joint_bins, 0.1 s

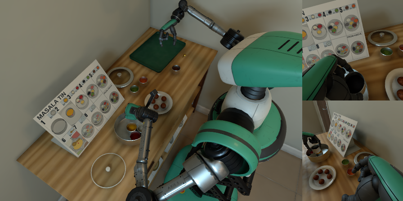R joints 59 56 -33 67 111 -94 -20, 504 -328 251, -39 47 -79, 77 63 -1, 37, tips 15 11 124, 15 82 126, 6 44 74, -10 40 66, -22 40 59. L joints 54 58 -67 128 34 -63 89, 451 86 127, 6 -41 -91, -99 -14 0, 33, tips 15 -13 124, 16 -78 125, 6 -45 63, -10 -43 55, -22 -42 51. Torso joints 298. Base. Camera 103 533 999, 30 -50 -81, -86 -51 0

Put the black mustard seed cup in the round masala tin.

128 128 128 128 128 128 128 99 128 128 128 128 128 128 128 128 128 128 128 128 128 128 128 126 133 129 127 128 132 129 49 128 128 128 128 128 128 128 128 128 128 128 128 128 128 128 128 128 128 128
